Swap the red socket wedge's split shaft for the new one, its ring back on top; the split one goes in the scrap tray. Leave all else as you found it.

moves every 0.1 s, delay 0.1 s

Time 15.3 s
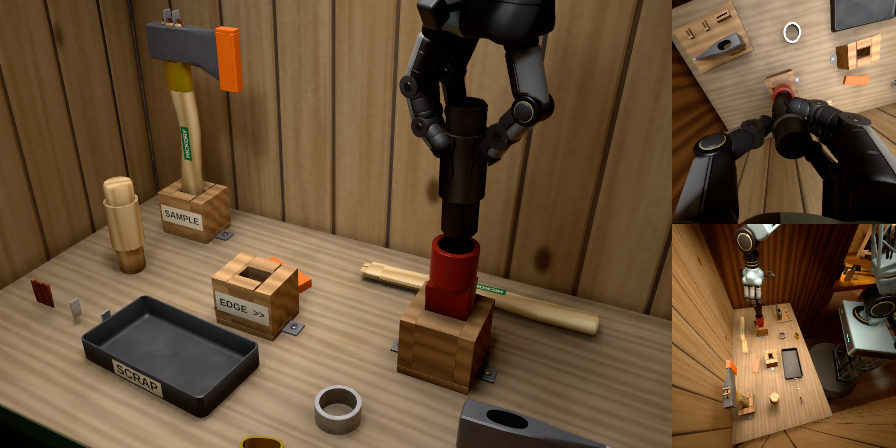C530 R533562403497600503430496571042t500474674i530514674m500539678r470521676e465433330

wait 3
R500500500
hold
R500500500
hold
hold
R497497500
R491495500
R480495500
R470498500
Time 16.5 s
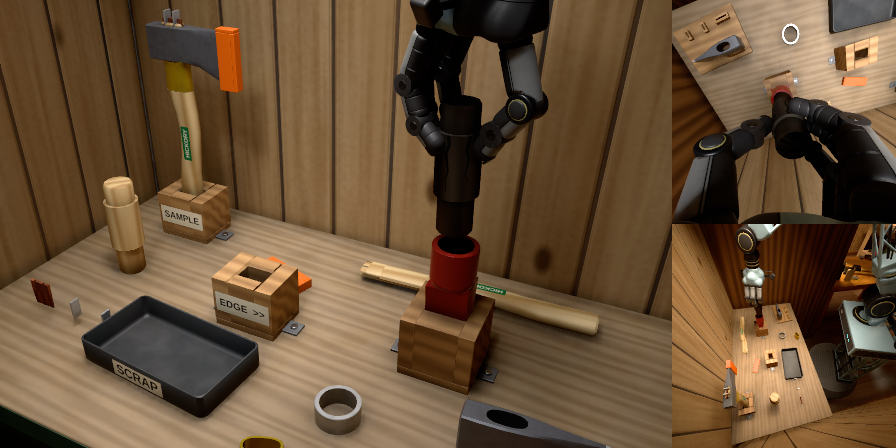C530 R531561403497600503430496571042t500474674i530514674m500539678r470521676e464432330

R459502500
R452505500501500501500
R447507500
R447508499
R446509500500499501500
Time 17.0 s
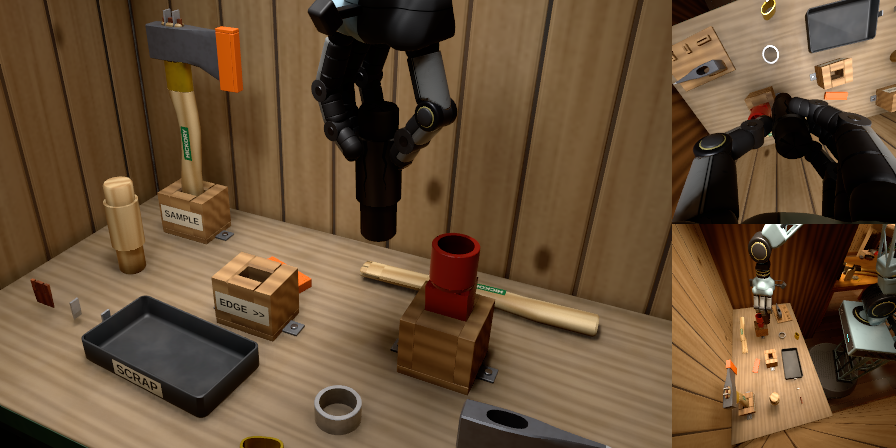C530 R508563402497600504430495571042t500474674i530514674m500539678r470521676e454427326

R446510500501499502500
R447510500501500502500
R447510499
R447510500t500534484i500497499m500464488
R447512500501500501500
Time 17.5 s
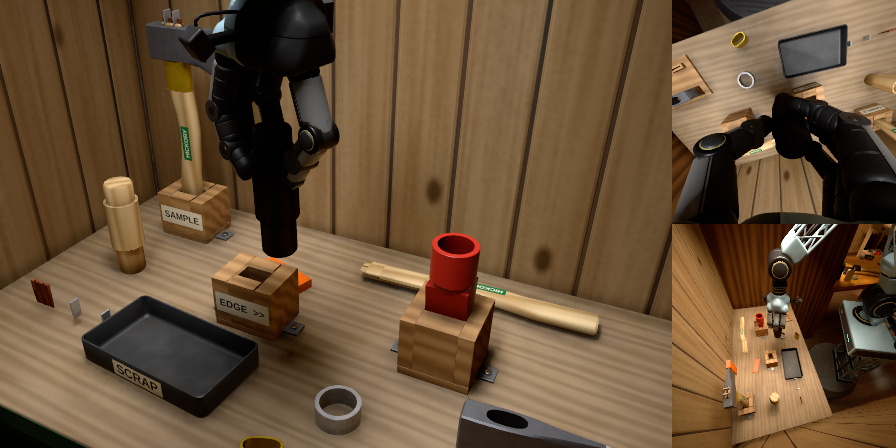C530 R481569402495600505430493571042t500474674i530514674m500539678r470521676e444424322

R450517500501500502500
R452523499
R457531500
R462537500
R470543500
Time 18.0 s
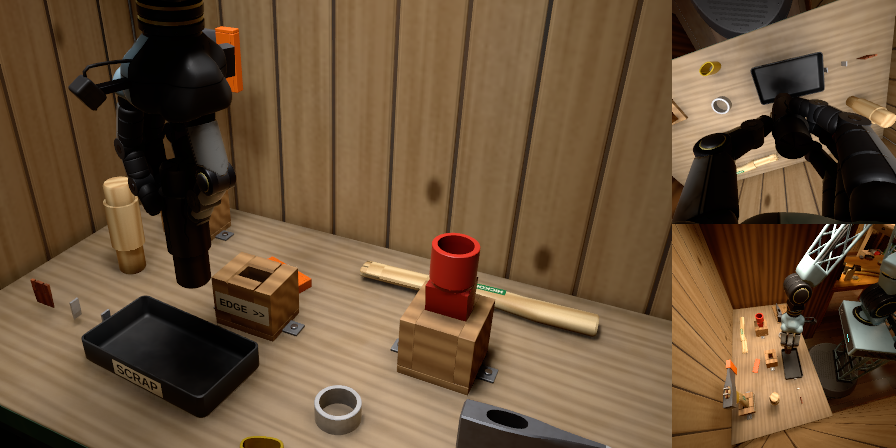C530 R456581402494600506430492571042t500474674i530514674m500539678r470521676e439424324

R478546499
R487545500
R493539499
R497530500
R499521500
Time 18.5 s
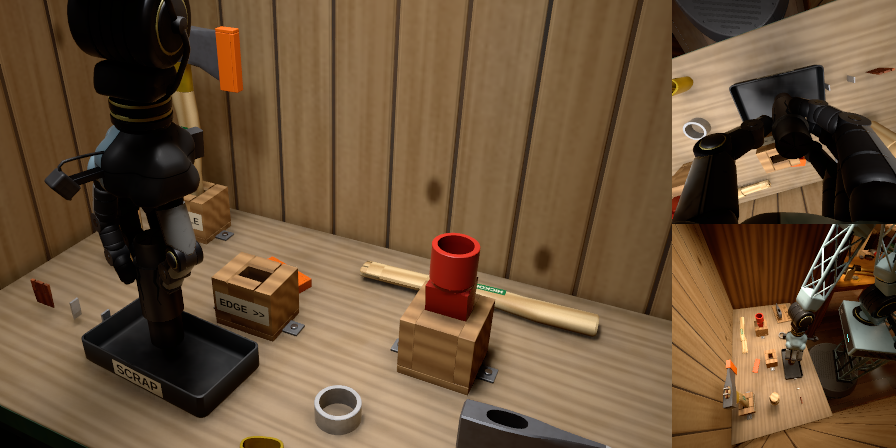C530 R448602402494600505430492571042t500474674i530514674m500539678r470521676e444431342

R500515500
R501511499
hold
R500501499
hold
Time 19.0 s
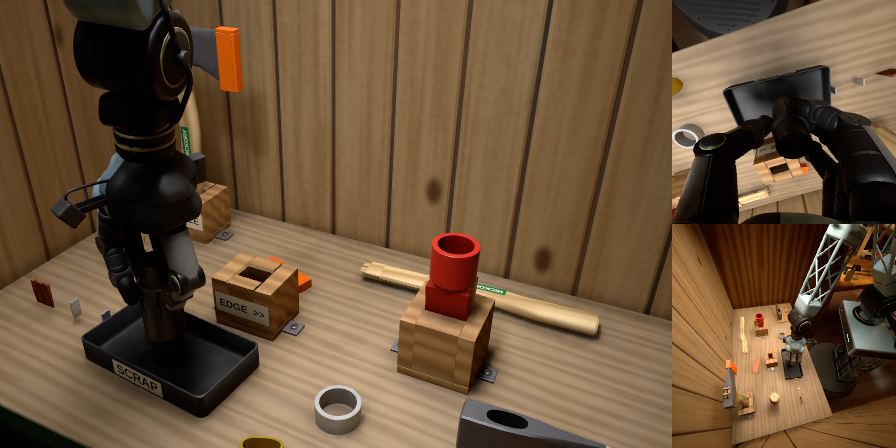C530 R448608402493600506430491571042t500475674i530514674m500539678r470521676e447435348

hold
R500502500t500517494i500499500m500481496r500492498
R500503500t500501500i500499500m500499500r500499500
Rt500499500i500501500m500501500r500501500
R500503500500500500500
Rt500500499i500502500r500501500
Rt500499500i500503501m500501500
Rt500495500i500508501m500504500r500505500
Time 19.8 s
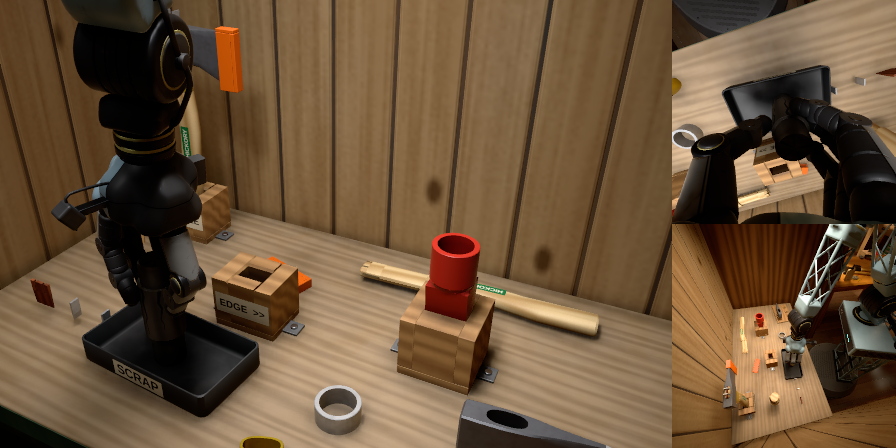C530 R448609402494600506430491571046t500472674i530515673m500542679r470524677e447435349

Rt500489501i500520504m500508500r500514501
Rt500485501i500530503m500510499r500520500
Rt500485501i500527502m500510499r500520500
Ri500514501m500506500r500510501
R500497500i500503501m500502500r500503501
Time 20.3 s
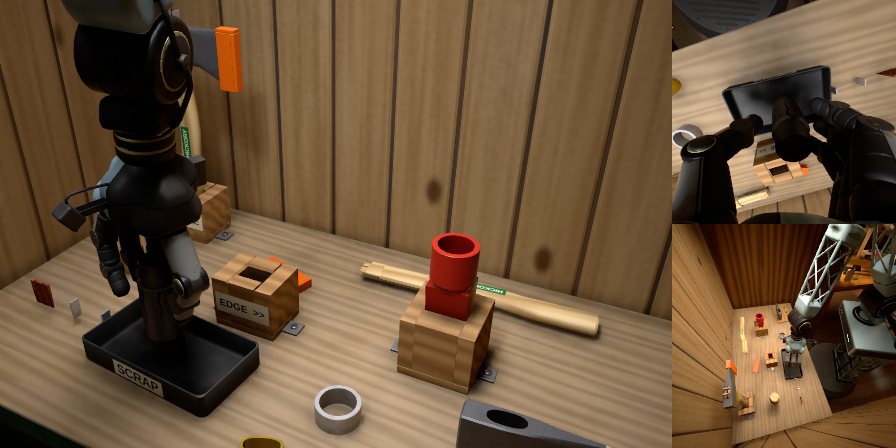C530 R448609402494600506430491571072t500457675i530544677m500552678r470544677e447435349

R500492499m500499500
R500482499m500497500e491490485
R500471500m500497500e486485476
R498464503m500497500
R495463509m500497500
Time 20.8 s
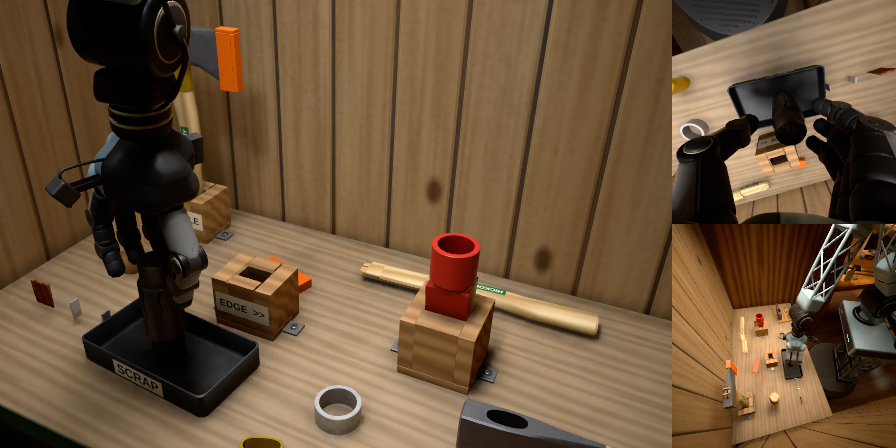C530 R448602402494600506430491571075t500454675i530544678m500552678r470545678e444431343

R490468520m500497500
R483477535m500497500
R477488545499500499500m500497500
R474496550m500496500
R473499551499500499500
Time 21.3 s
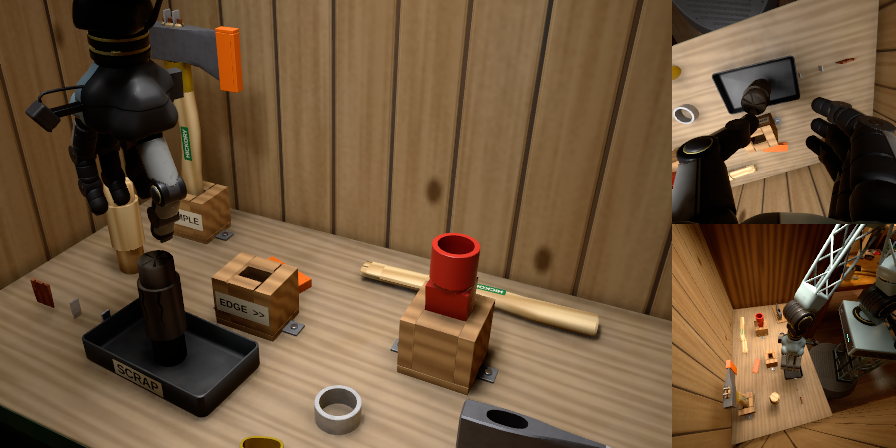C530 R441588414494600506430492571071t500454675i530544678m500548678r470545678e438428339

R474500552
R474500552499500499500
R474501551
R475502548
R479504541
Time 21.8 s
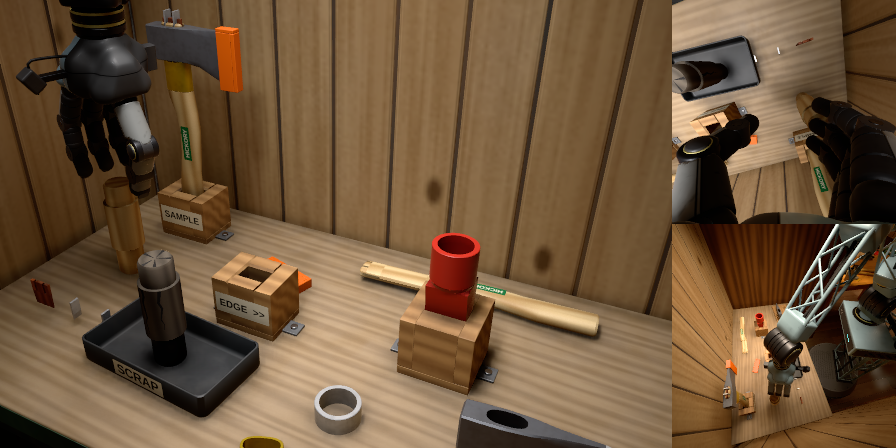C530 R428588440496600503430495571068t500454675i530544678m500545678r470545678e433437357

R484507531501500499500
R490509518
R496508509
hold
hold
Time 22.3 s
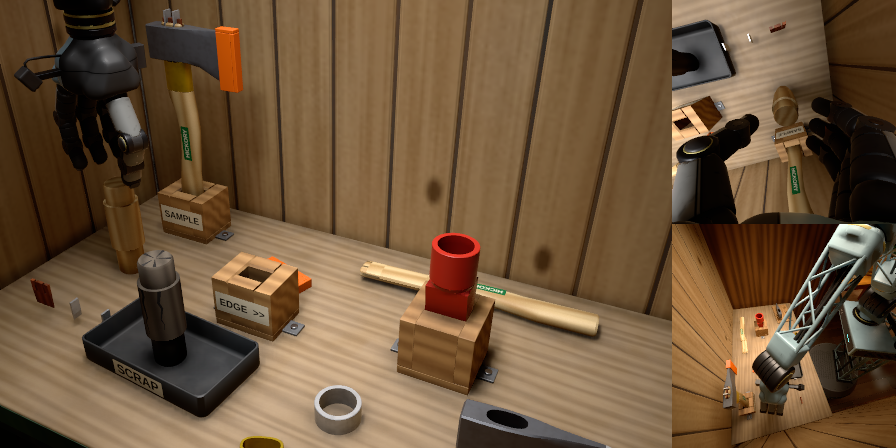C530 R420592454497600503430496571068t500454675i530544678m500545678r470545678e430444367

hold
hold
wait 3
R500504500
R500510500
R500519499
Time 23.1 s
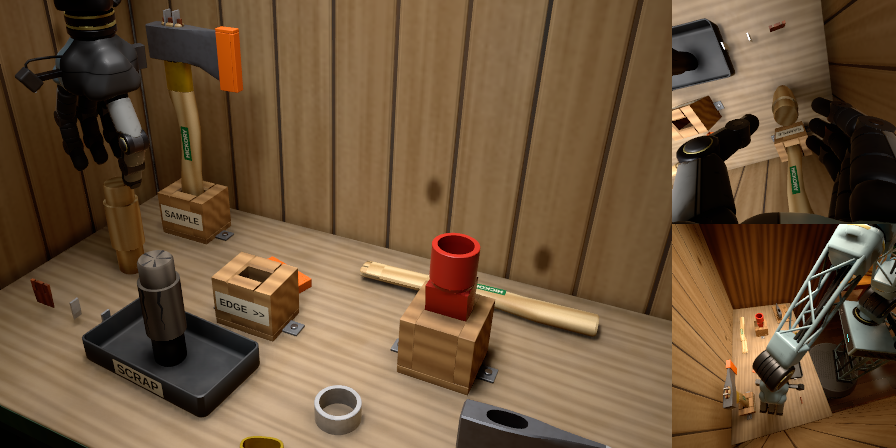C530 R420592454497600504430495571068t500454675i530544678m500545678r470545678e430444368

R500525499t500501500i500498500m500498500r500498500e498511514
R500528500t500505500i500495500m500495500r500495500e498513516
R500528500t500508500i500492500m500492500r500491500e499514516
R501522500t500511500i500489500m500489500r500489500e501511512
R500514499t500512500i500488500m500488500r500488500e500507508
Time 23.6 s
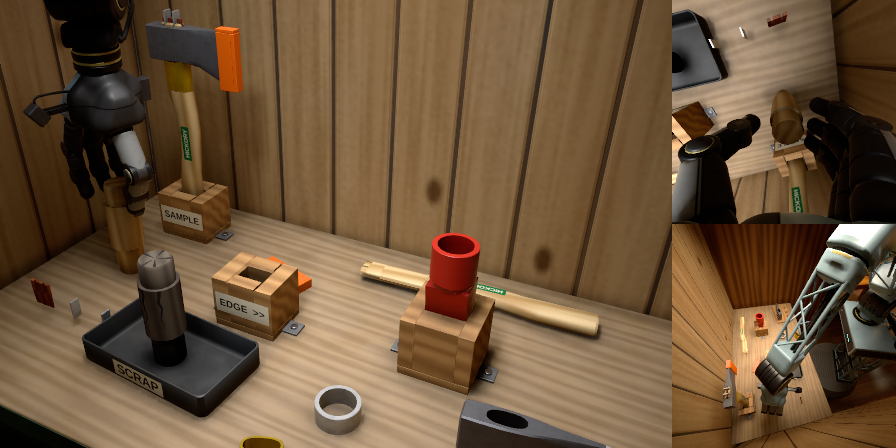C530 R420605454497600503430496571061t500457676i530540678m500541678r470541678e429450374

R500506500500500500500t500511500i500488500m500501500r500488500e500503504
Rt500512500i500488500m500504500r500488500e500501502
Rt500505499i500498499m500494499r500498499
Rt500517494i500493497m500480496r500493497
Rt500529486i500487494m500471492r500487494
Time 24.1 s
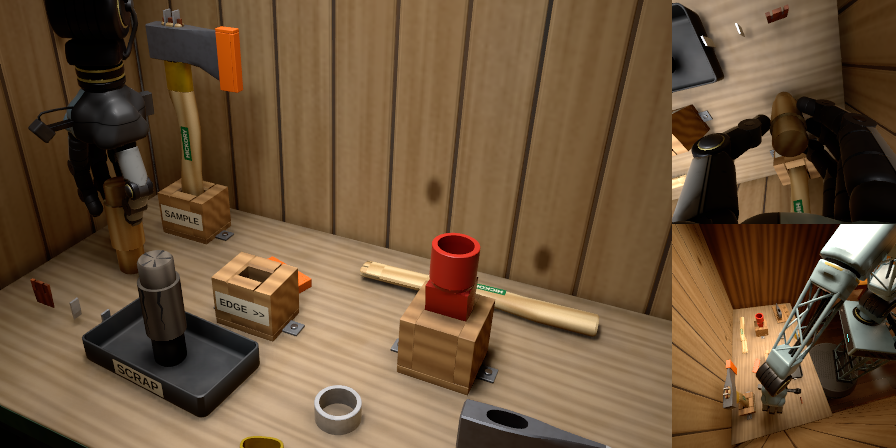C530 R420608454497600503430496571046t500470676i530525678m500539678r470525678e430451377

Rt500534483i500485494m500470491r500484494
Rt500536483i500486495m500464489r500484494
Rt500534484i500491498m500463489r500486496
Ri500492498
Rm500462488
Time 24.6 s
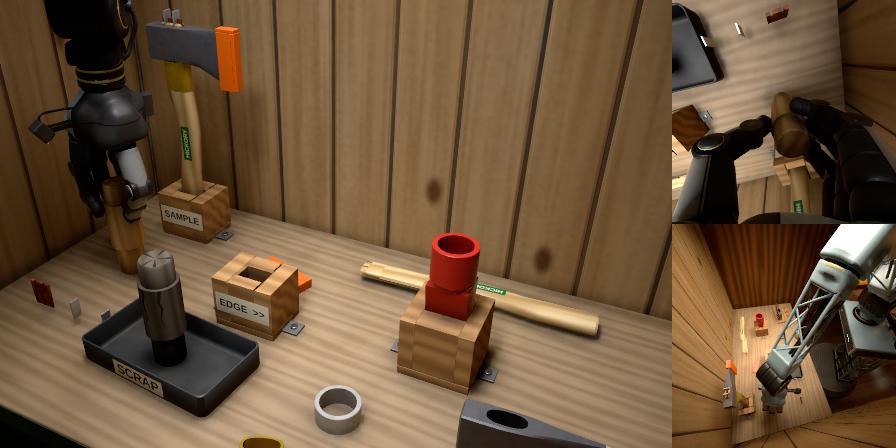C530 R420609454497600503430496571041t500473674i530515674m500538679r470519675e430452377

hold
hold
R500499500
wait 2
R500493499
R501486499
R502474499
R504464498
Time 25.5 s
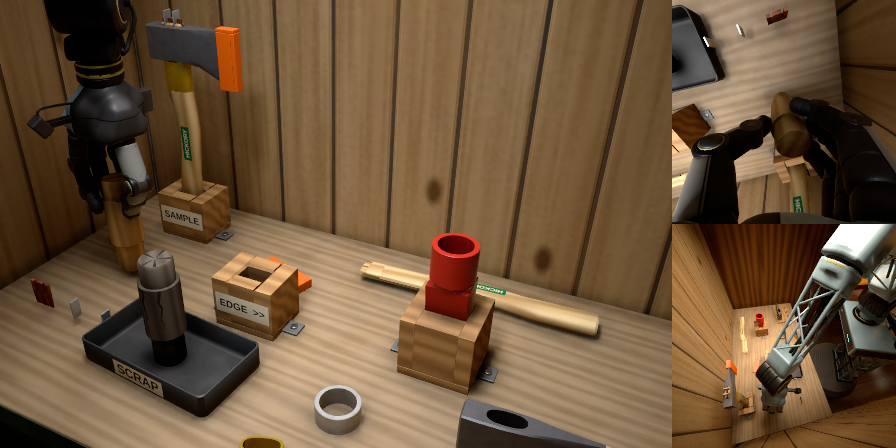C530 R420607454497600503430496571041t500473674i530515674m500538679r470518676e430450375

R508453496
R515448493
R524449489
R532454485
R540463481500500501500
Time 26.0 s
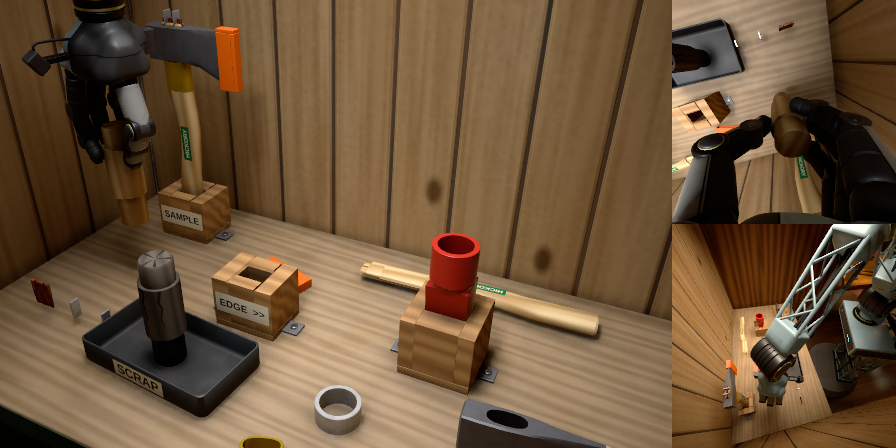C530 R426584451497600504430495571041t500473674i530515674m500538679r470518676e432439361

R546471478
R550479476500500501500
R551484476500500501500
R553488476e512493479
R553490475e511494481
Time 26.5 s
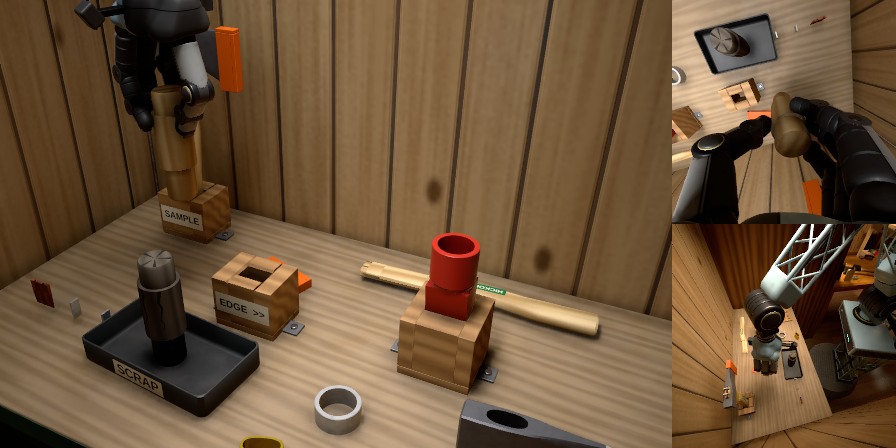C530 R449570441496600505430494571041t500473674i530515674m500538679r470518676e440432346

R552490475500500500500e512495482
R553489475501500500500e513495482
R554489475t500533485i500493498m500461487e513496484
R553489475500500501500e513497486
R553489476
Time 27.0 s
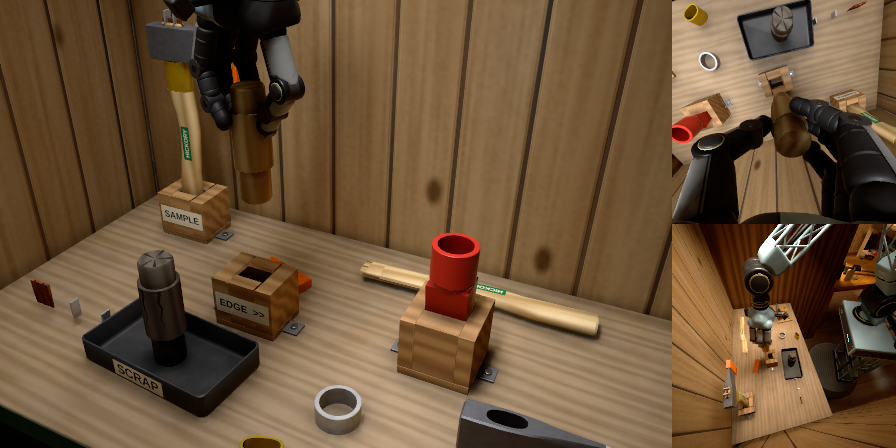C530 R476565428495600506430492571041t500473674i530515674m500538679r470518676e446429336

R553489475500500500500
R553489475501500500500
R552489475
R553490475
R552492475500500500500
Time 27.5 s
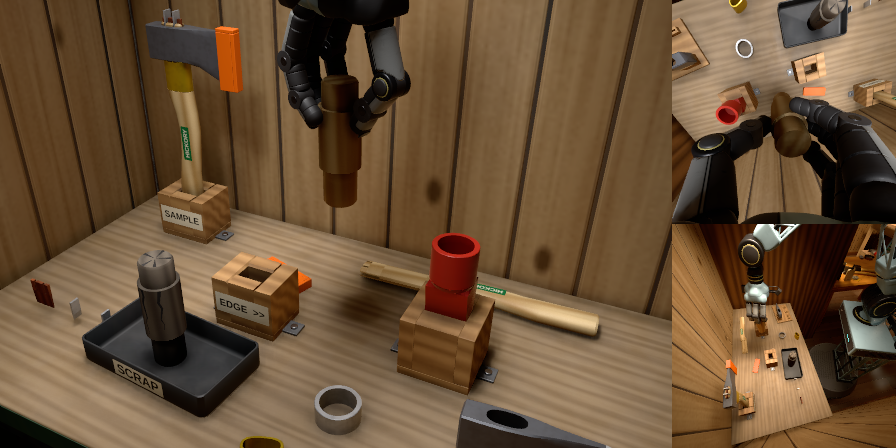C530 R503559416493600507430490571041t500473674i530515675m500538679r470518676e453429330

R552494475
R550497476501500500500
R543504480
R532509485
R518512492
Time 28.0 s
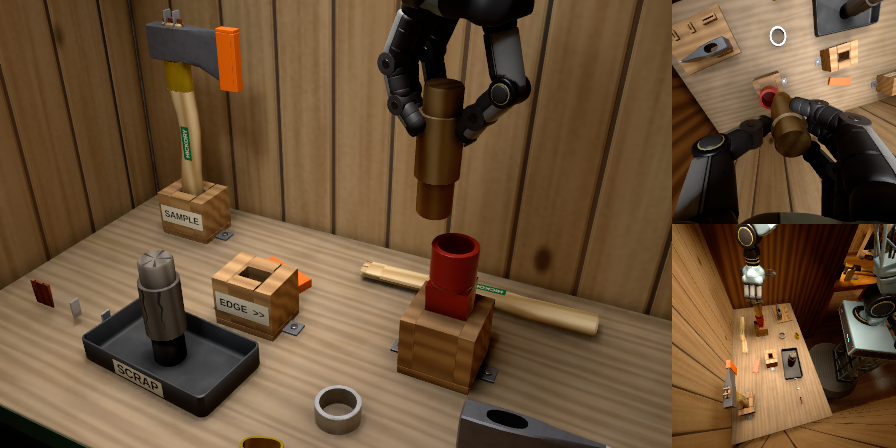C530 R529558405493599508430489570041t500473674i530515675m500538679r470518676e463431328

R507511497
R501508500
R499506500
hold
hold
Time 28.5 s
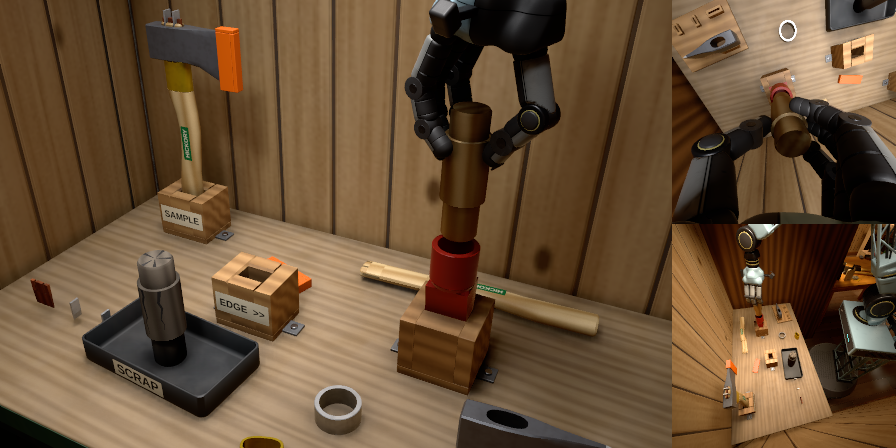C530 R534563403493599508430489570041t500473674i530515675m500538679r470518676e467433329

hold
R500500500
Rt500532486i500494498m500461486
hold
hold
R500501500
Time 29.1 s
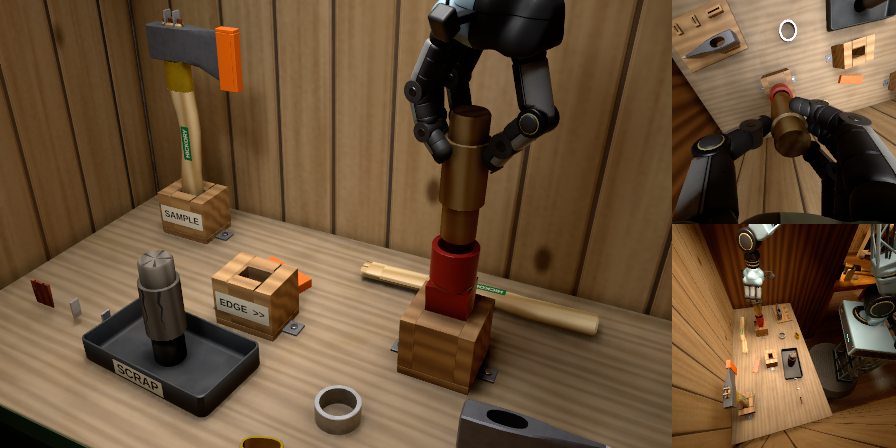C530 R533563403493599508430490570041t500473674i530515675m500537679r470518676e467433329

R500504500499500501500
R500506500
R500506500
R500506500
R500507500
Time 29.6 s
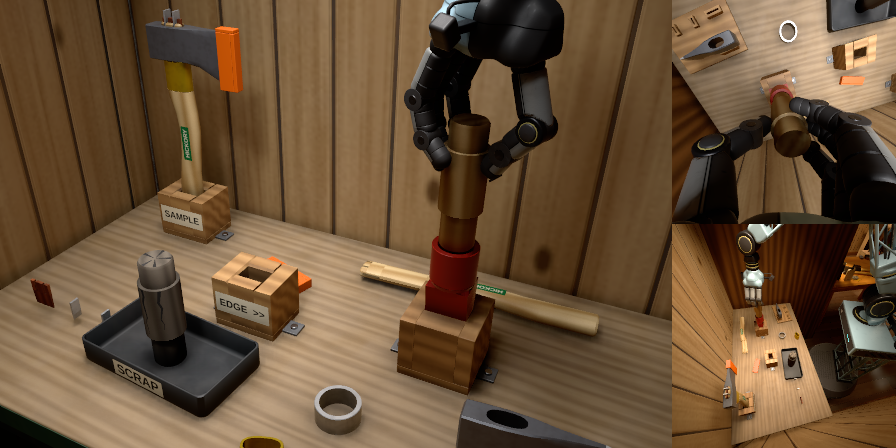C530 R534566403492599507430490570041t500473674i530515675m500537679r470518676e469434330

R500511500
R499514499
R499519499
R500523500t500535483i500491496m500469491
R499527500
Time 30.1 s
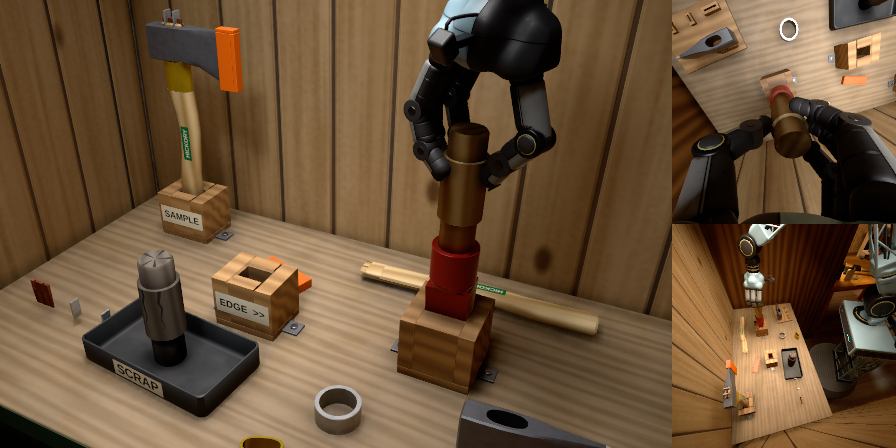C530 R534568403493599507430490570041t500473673i530515674m500538678r470518675e470435331

R499530500
R499529499
R499528499
R498527500
R498524500
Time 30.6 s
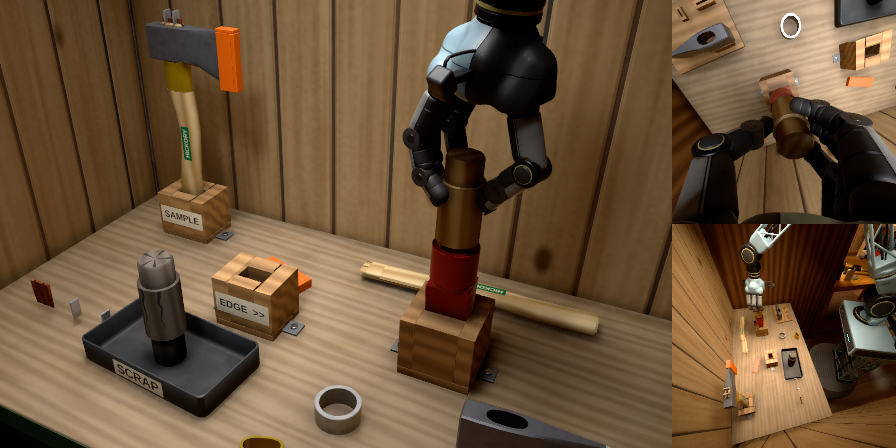C530 R534577403492599508430489570041t500475672i530516674m500540678r470519676e473438333

R498519500
R498517499t500532486i500491497m500466492
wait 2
R498512499
R498507499
R498502500
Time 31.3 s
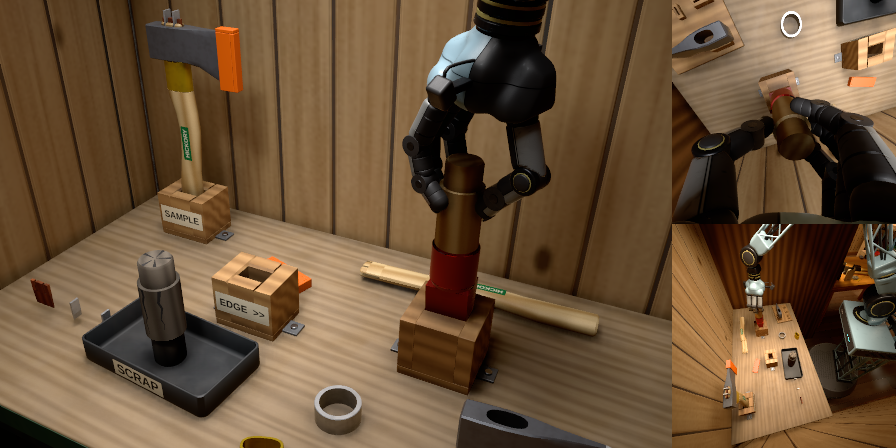C530 R534578403493599508430489570041t500476672i530516674m500540679r470519676e474438334

R498498500
R498497500
hold
hold
R500498500
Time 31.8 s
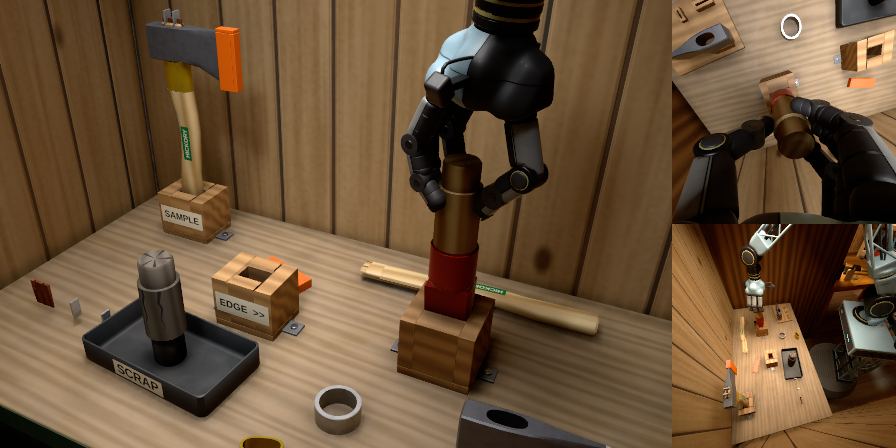C530 R533577403492599507430490570041t500476673i530517675m500541680r470519676e473438333

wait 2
R499499500t500517494i500494498m500482497r500493498
R499500500t500500499i500499500m500499500r500499500
Rt500499500i500501500m500501500r500501500
hold
Rt500500499i500502500m500501500r500502500
Rt500499500i500502500r500502500
Rt500496500i500507500m500504499r500507500
R500500500t500488502i500519502m500507499r500517501
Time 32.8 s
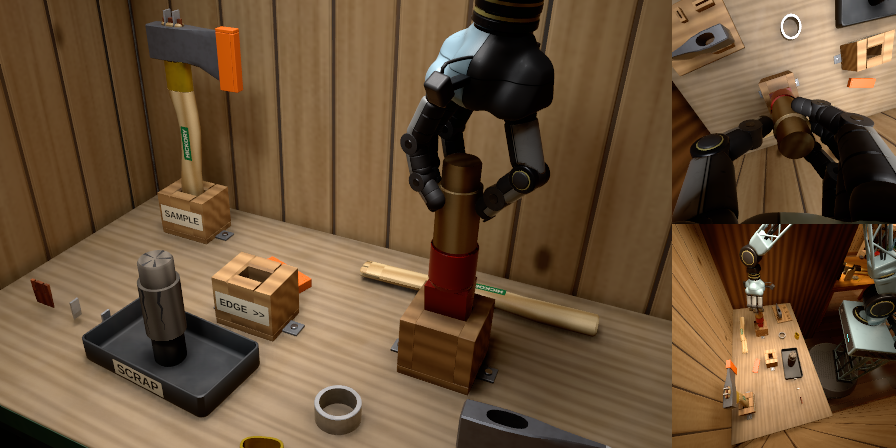C530 R533577403492599507430490571047t500473673i530518675m500543680r470520676e474438333

Rt500481502i500528502m500508498r500525501
Rt500482503i500528502m500509499r500525501
Rt500487501i500515501r500514500
Rt500493501i500504501m500503500r500504501
R500499500
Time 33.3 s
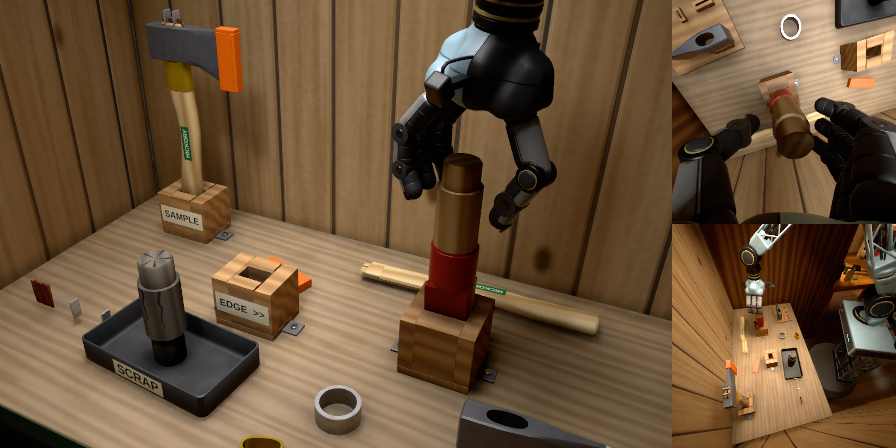C530 R533577403492599507430490570077t500454676i530548678m500554678r470548677e474438333

R500495500m500498499
R500488500m500498500r500499500
R500478500m500497500e488493496
R499470499m500497500
R497466498m500497500
